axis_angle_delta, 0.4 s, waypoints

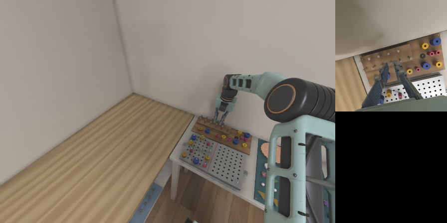R 621 269 77, 10 2 -99, 10 -99 -1, 20. Base. Camera -14 184 647, 60 45 -66, 60 -80 0

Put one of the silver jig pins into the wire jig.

position: 0.0 0.1 -2.9; rotation: -0.55 0.83 0.09 0.1
base: 0.0 0.0 0.0
